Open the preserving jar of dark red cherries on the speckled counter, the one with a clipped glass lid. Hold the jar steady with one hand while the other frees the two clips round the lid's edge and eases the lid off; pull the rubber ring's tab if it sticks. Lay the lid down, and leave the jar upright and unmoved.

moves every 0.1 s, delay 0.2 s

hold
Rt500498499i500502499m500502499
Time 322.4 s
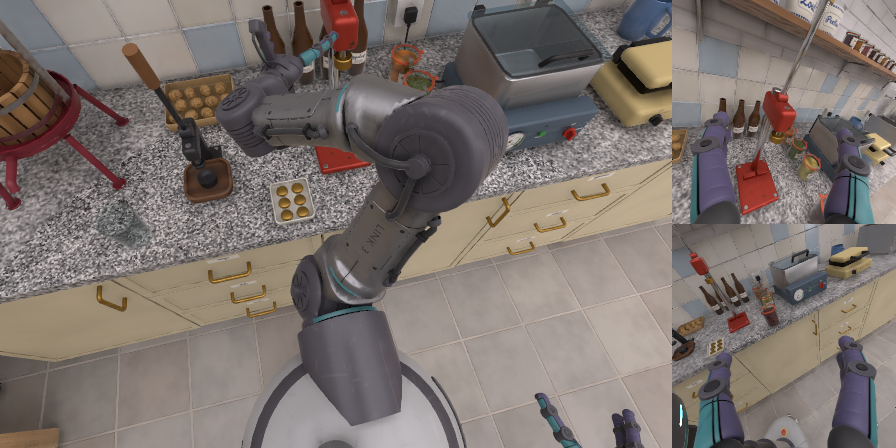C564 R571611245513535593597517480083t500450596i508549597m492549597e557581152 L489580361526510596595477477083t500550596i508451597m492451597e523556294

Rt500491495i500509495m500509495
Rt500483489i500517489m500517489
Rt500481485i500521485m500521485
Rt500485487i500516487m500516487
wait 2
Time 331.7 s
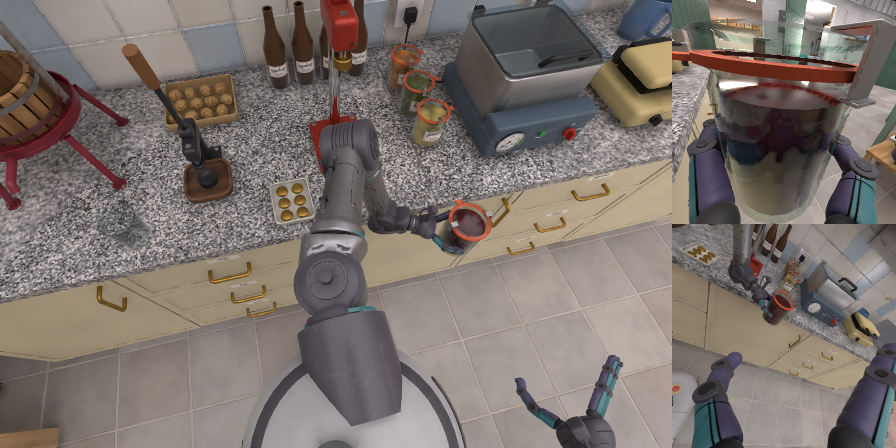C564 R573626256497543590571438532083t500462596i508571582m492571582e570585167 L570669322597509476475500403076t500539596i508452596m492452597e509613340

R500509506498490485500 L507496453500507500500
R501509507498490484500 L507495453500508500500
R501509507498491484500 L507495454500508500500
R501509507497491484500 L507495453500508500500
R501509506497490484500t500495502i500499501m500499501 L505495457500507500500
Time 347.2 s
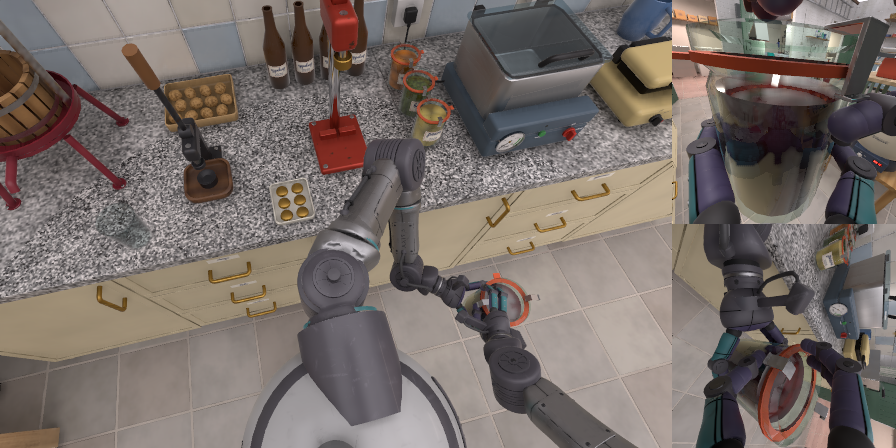C564 R566652288514562578533423555028t500481597i508517597m492524596e572589214 L575666286590509457456500410076t500538597i508450596m492451596e526617335

R499498500t500513494i500490496m500489498
Rt500525486i500482492m500479493
Rt500527483i500481491m500477492
R499499499500501500500t500517491i500492497m500483495
Rt500507498i500500501m500483495
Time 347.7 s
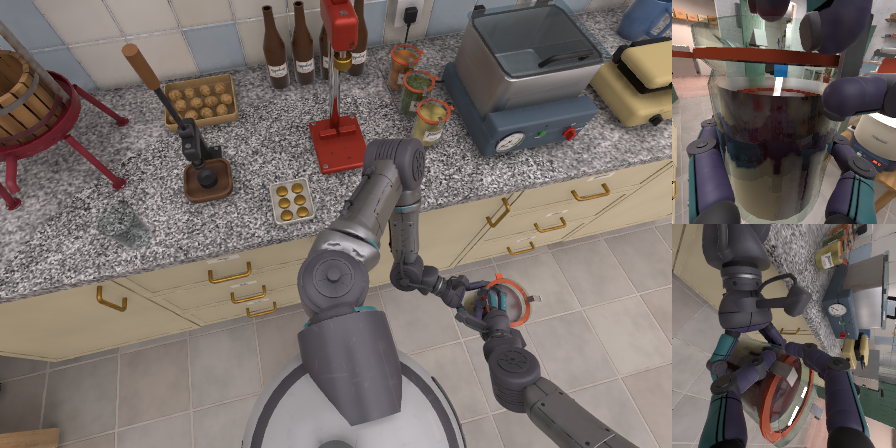C564 R566652288514561578533423555005t500494592i508500591m492520596e572589214 L575666286590509457456500410076t500538597i508450596m492451596e526617335

R498501499i500502502m500492498
Rt500496504i500504504m500497500
R498501499t500493504i500506504m500500501
R498501499
R497501499i500504501 Li500521505m500528505
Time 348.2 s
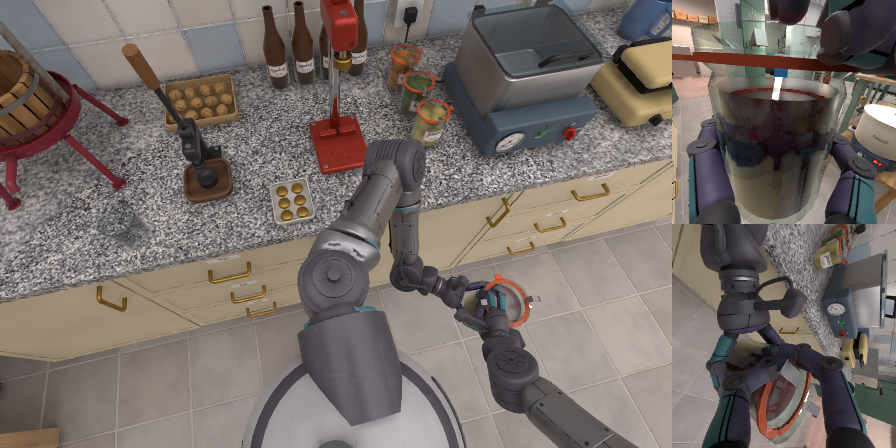C564 R566651288515561578533423554000t500498592i508503594m492515596e572588214 L575667286590509457456500410076t500538597i508450596m492451596e526617335

R497500500t500502500i500498499m500495499
Rt500494502i500505501m500494500
R498499500m500493501
Rt500494502m500493501
R499500499i500503501m500492500
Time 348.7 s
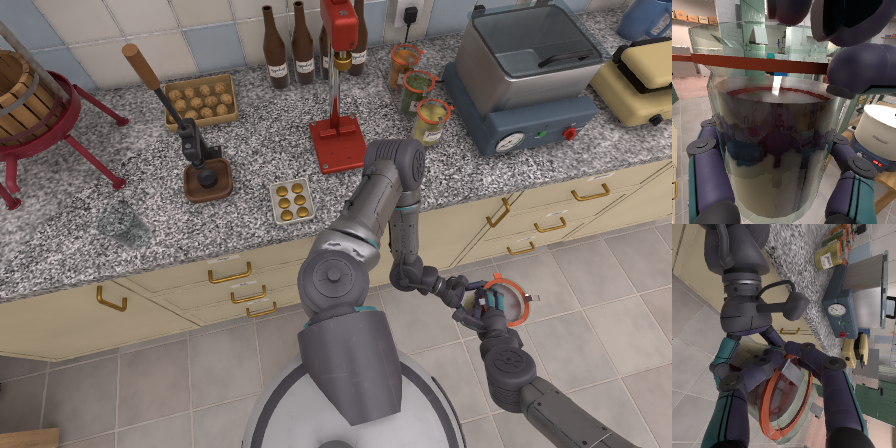C564 R565651288515561578533423555010t500491595i508508596m492515597e572588215 L575667286590509457456500410076t500538597i508450596m492451596e526617335

Rm500492499
Rm500492498
Rt500498500i500502500
R500499501t500495500i500505500m500497497
R501498502t500492500i500508500m500501497
R501497501t500490500i500511500m500506498
R500495498t500489500i500512500m500512499
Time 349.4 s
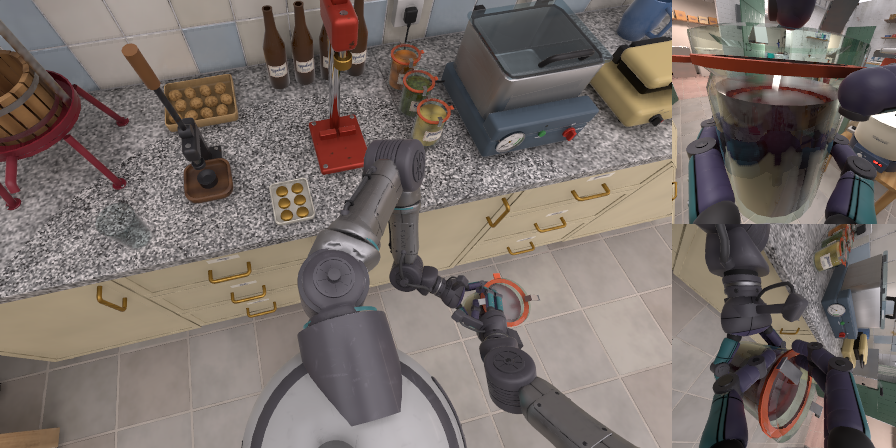C564 R565651288515561578533423555017t500485596i508514597m492514597e571587215 L575667286590508457456500410076t500538597i508450596m492451596e526617335

R499490492t500488500i500512500m500515500
R498487488t500488500i500512500m500515501
R499487488500504503500t500488500i500512500m500514501
R501488490500509506500t500488500i500512500m500513501e499491490
R503491494499516510500t500488500i500512500m500512500
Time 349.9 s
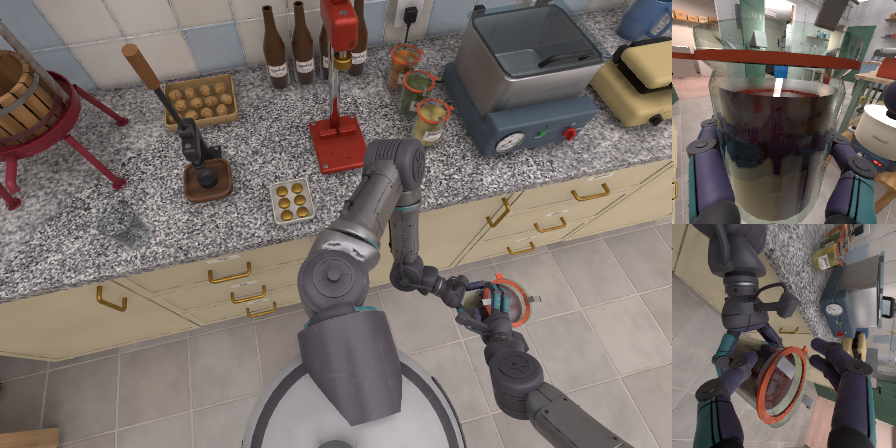C564 R565646285515561577534423554051t500468596i508531597m492530597e571583211 L575666286590509457456500410076t500538597i508450596m492451596e526617335

R503494497499522514500t500489500i500512500m500511500
R502496499499525516500t500490499i500511498m500511498
R503496500499525516500t500489497i500511497m500511497
R503496500499525516500t500489495i500511495m500511495
R504496500499525516500t500491495i500509495m500509495
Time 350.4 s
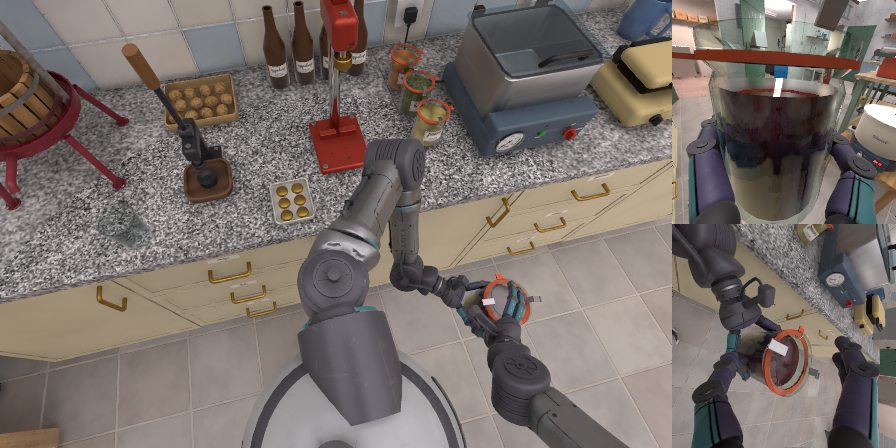C564 R567643282526567569567436537083t500451596i508549596m492549596e568578212 L575666286590509457456500410076t500538597i508450596m492451596e526617335

R504496500499525516500e493495506
R504495501499525516500e495497505
R505495500498526516500t500499499e496499505
R504496500498525516500
R504496500499525516500
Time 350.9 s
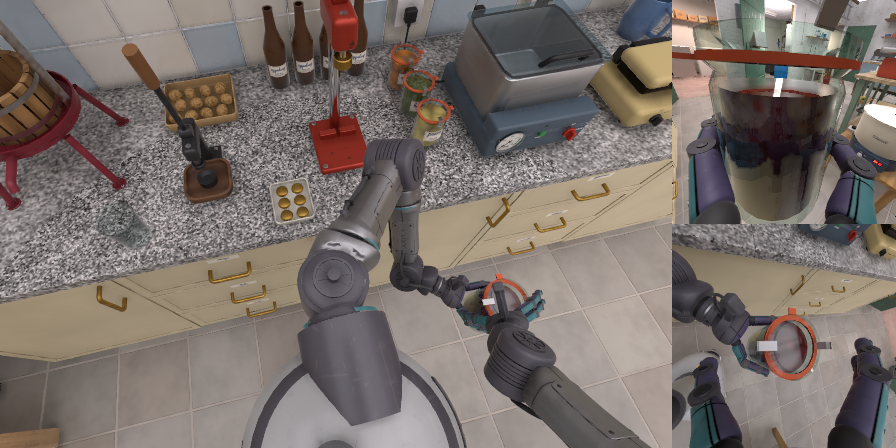C564 R569641282533577554592460500083t500440590i508559591m492559591e564576215 L575666286590509457456500410076t500538597i508450596m492451596e526617335

R505496501499525516500
R505496501499525516500
R505496500499525516500
R505496500499525516500
R504496500499524515500
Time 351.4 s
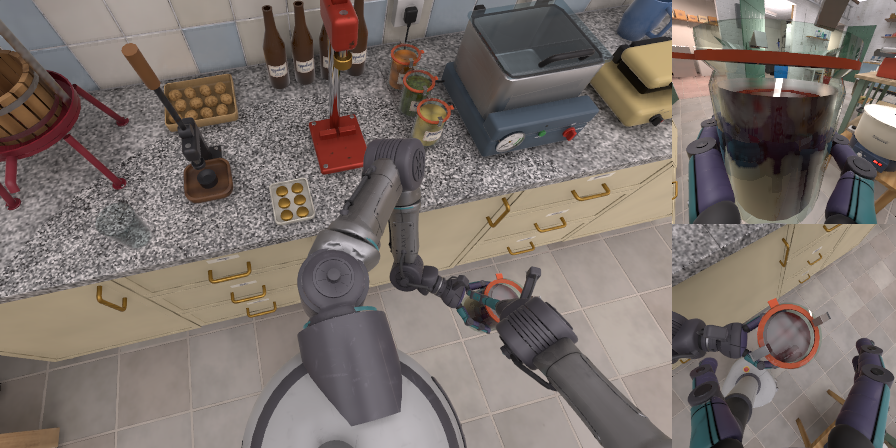C564 R572639283531587539591485462083t500441590i508559591m492559591e565577216 L575666286590509457456500410076t500538597i508450596m492451596e526617335

R502497500499515509500
hold
hold
R501505501t500502501i500497501m500497501 L501499499500500497500
R503510502t500503502i500497502m500496502 L502499499499500495500
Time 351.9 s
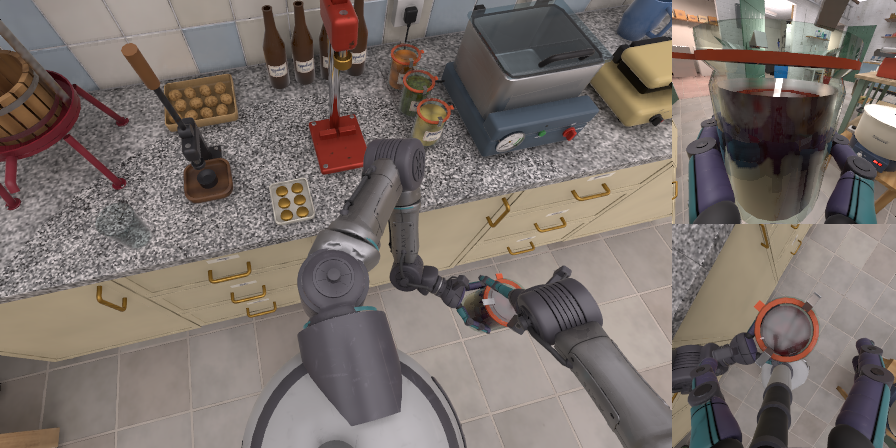C564 R573638283523593529576501435083t500440590i508559591m492559591e566580218 L575666286590509457456500410076t500538597i508450596m492451596e526617335

R503512503t500514506i500489505m500488505 L503499499498500494500
R503512503t500502501i500498501m500498501 L503499500499500493500
R503512502500500499500t500511505i500492504m500493504 L503499499499500493500
R503512502t500495498i500503499m500504499 L502499499499500494500
R503511502 L501499499499500496500
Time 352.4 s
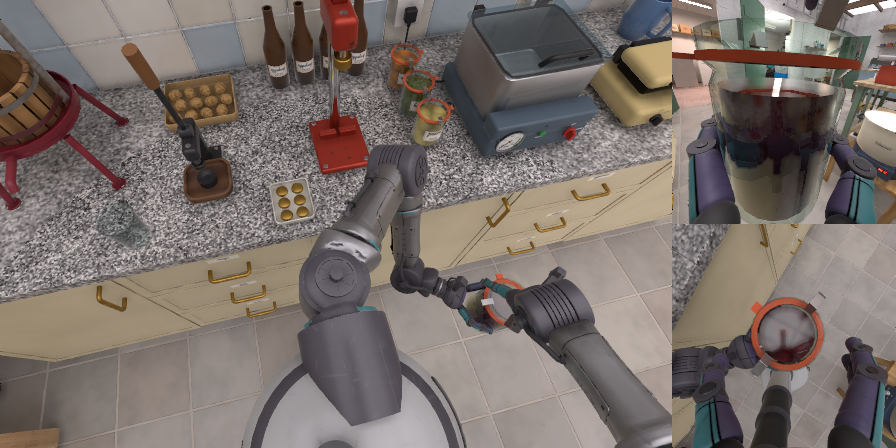C564 R575643284523593529576501435083t500448594i508553594m492552594e566583220 L576666285590499456456503410076t500538597i508450596m492450596e528621333

R503511502t500494497
R503512503
R502511503500500499500
R502507501
hold
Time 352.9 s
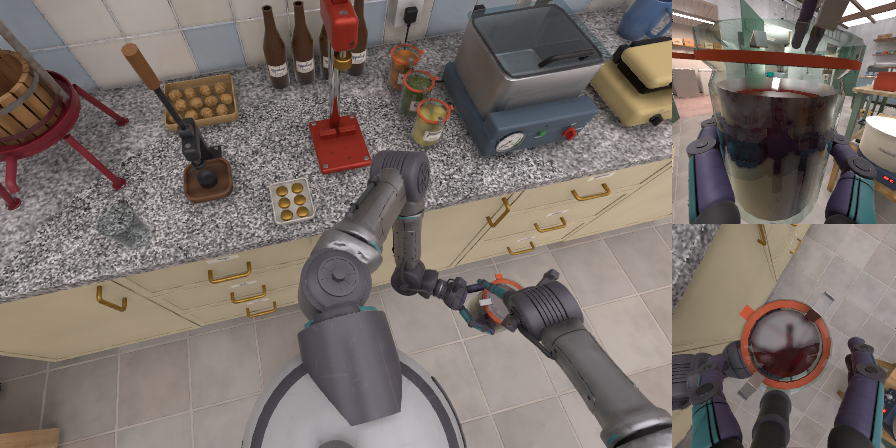C564 R577650285524593529576501435083t500444593i508555594m492555594e567588223 L577667285590495456457503410076t500538597i508450596m492451596e529622332

hold
hold
R499500500t500504503i500496502m500495503
R500500501500501500500t500508503i500493503m500492503
Rt500511503i500490503m500489503
Rt500512501i500489502m500489501
